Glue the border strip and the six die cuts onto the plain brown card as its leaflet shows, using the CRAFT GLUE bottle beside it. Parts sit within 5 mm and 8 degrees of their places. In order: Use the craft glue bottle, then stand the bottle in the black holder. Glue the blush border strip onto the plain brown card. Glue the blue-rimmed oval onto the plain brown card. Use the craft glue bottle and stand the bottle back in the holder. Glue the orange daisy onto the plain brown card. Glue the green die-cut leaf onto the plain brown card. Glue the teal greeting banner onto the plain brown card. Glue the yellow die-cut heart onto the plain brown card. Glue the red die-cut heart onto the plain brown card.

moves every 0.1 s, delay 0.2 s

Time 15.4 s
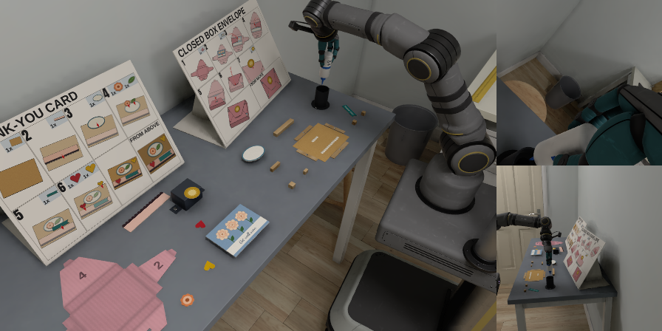C544 R560655523500600500561500580025t513520605i518557605m504557605e599608442

R501534500
R501534500
R500528500t500506499
R500519500t500503500i500498500m500499500
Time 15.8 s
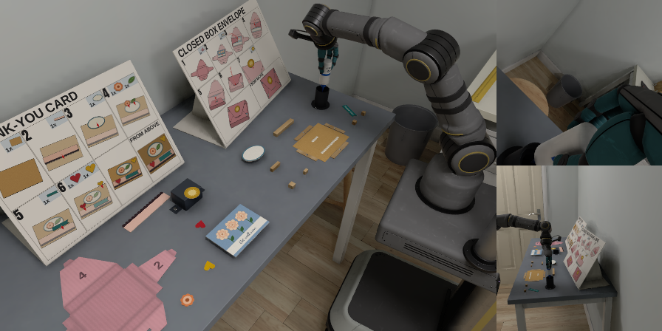C544 R561663523500600500561500580025t513520605i518557606m504557605e599608442

R500510500t500499500i500499500m500499500
Ri500501500m500501500
Rt500498500i500502500m500502500
Rt500498500i500503500m500503500
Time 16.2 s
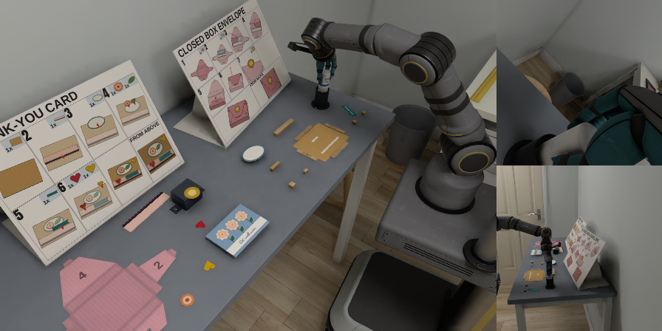C544 R561671523500600500561500580026t513519605i518557606m504557606e597609441

Rt500497500i500503500m500503500
Rt500495500i500507500m500506500
Rt500497500
hold
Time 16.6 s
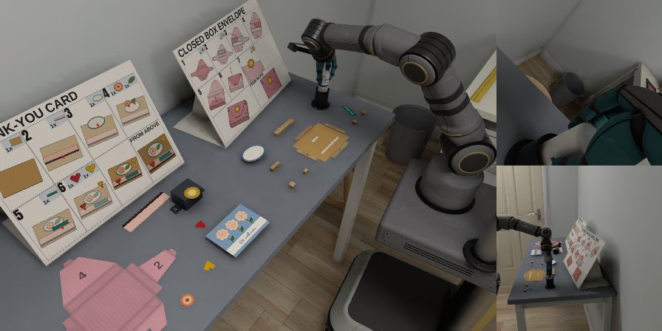C544 R561671523500600500561500580031t513516605i518560606m504560606e597609441

hold
hold
Ri500499500
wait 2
R500488501
R500475501
R500463501
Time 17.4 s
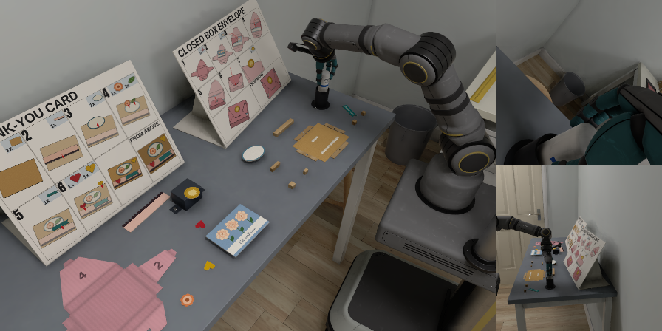C544 R561671523500600500561500580039t513513605i518565606m504565606e597609441

R501461500
R501470500
hold
hold
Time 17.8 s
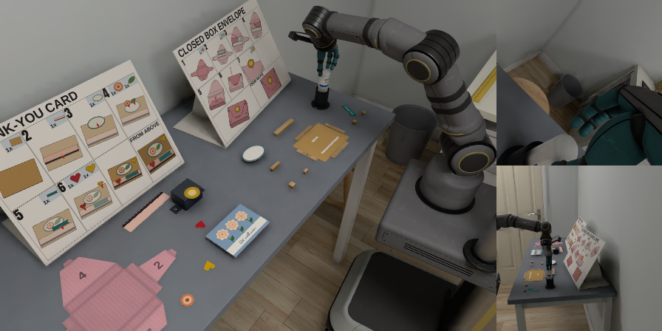C544 R561661523500600500561500580039t513513605i518565606m504565606e599608442

hold
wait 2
Rt500498500i499504500m500496498
Rt500490501i498512501m500485489
Rt500482500i496519499m501474474
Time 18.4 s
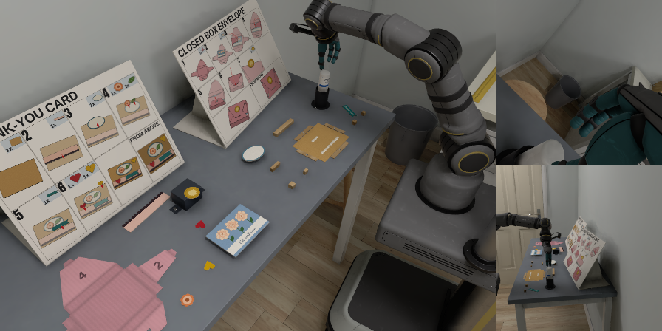C544 R561657523500600500561500580039t513513605i518565606m504565606e600608442

Rt500480498i496519497m501479467
Rt500486497m502488470
Rt500492498m501496485
Rm500498494
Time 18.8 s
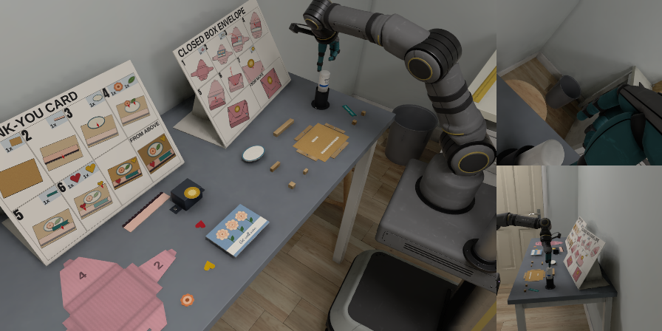C544 R561657523500600500561500580052t513497605i514583605m504540580e600608442

Rm500500497
hold
hold
hold
hold
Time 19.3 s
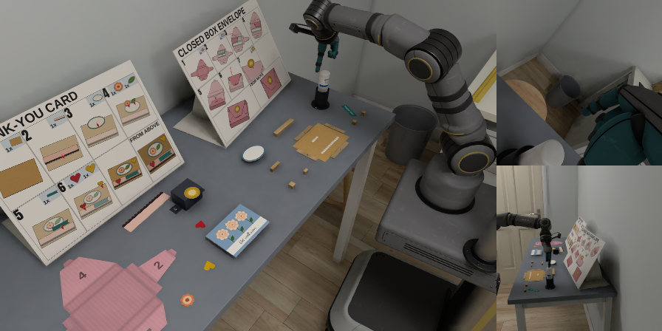C544 R561657523500600500561500580061t513489603i513589604m505537563e600608442

B501504500
B502515500
B503528500
B504541500
B506551500
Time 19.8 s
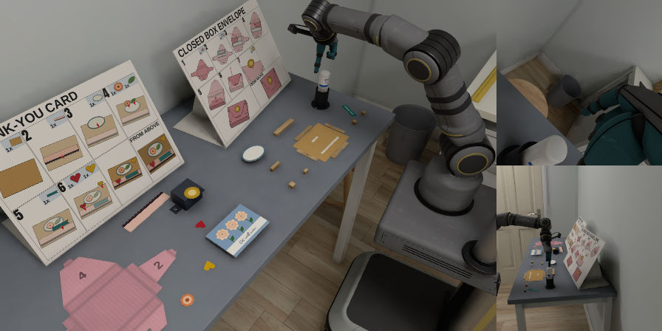C544 R559657520500600500561500579061t513489603i513589603m505537563e598608440

B507558500
B508562500
B508564500
B507562500
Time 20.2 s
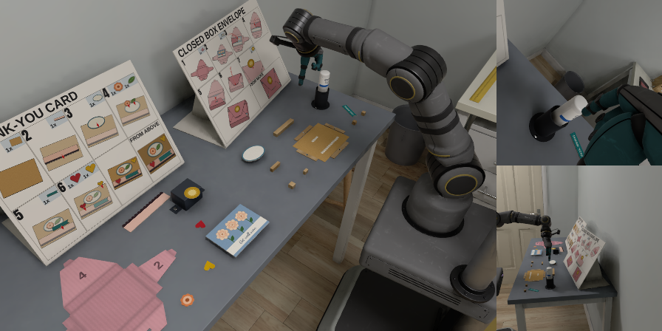C544 R545657502500600500561500580061t513489603i513589603m505537563e586608423

B506556500
B505548500
B504537500
B503525500
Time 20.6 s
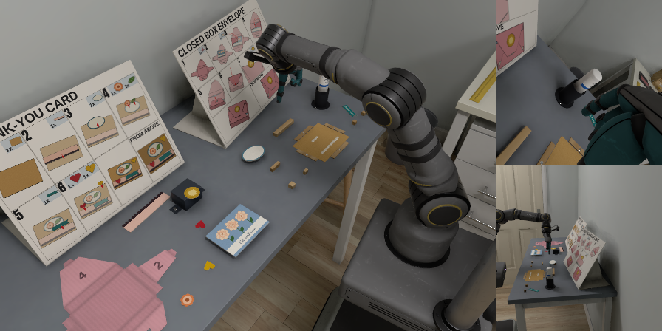C544 R530657481500600500561500580061t513489603i513589603m505537563e570608403

hold
hold
hold
hold
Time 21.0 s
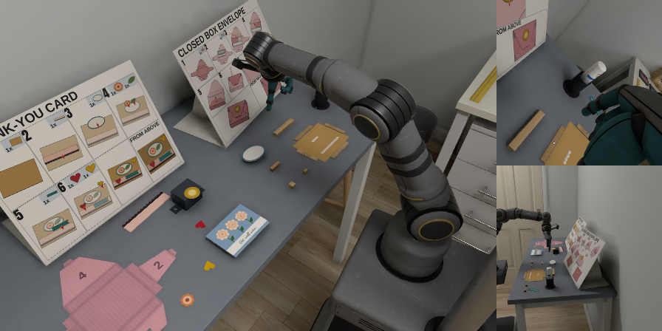C544 R524657474500600500561500580061t513489603i513589603m505537563e564608394

hold
hold
hold
hold
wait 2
